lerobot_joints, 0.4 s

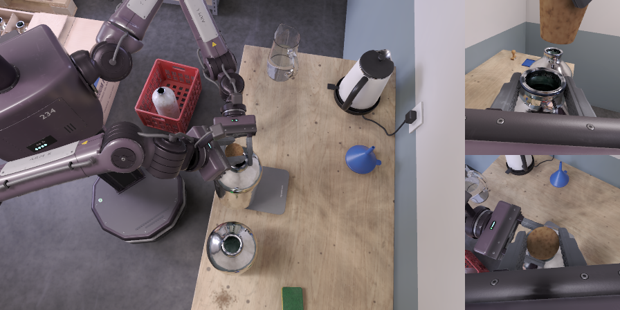R joints 125 -17 -98 60 -37 33 -67, 459 350 1372, 7 70 -71, 99 -11 0, 41. L joints 45 122 -79 129 28 21 -93, 458 362 1269, 85 -50 -14, -51 -86 0, 54. Torso joints 879. Camera 691 188 2100, -29 20 -94, 57 82 0
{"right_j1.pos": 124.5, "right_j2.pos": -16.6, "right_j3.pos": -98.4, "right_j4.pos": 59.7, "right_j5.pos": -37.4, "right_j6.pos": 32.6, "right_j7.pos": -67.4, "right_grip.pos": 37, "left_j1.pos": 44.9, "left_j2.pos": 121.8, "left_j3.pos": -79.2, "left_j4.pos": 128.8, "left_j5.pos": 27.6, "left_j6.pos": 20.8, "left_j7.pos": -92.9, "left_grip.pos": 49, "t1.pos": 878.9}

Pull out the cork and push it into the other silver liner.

{"right_j1.pos": 125.5, "right_j2.pos": -15.9, "right_j3.pos": -98.5, "right_j4.pos": 62.1, "right_j5.pos": -42.0, "right_j6.pos": 26.9, "right_j7.pos": -61.0, "right_grip.pos": 28, "left_j1.pos": 45.6, "left_j2.pos": 124.6, "left_j3.pos": -81.5, "left_j4.pos": 125.7, "left_j5.pos": 29.2, "left_j6.pos": 14.9, "left_j7.pos": -89.2, "left_grip.pos": 40, "t1.pos": 879.0}
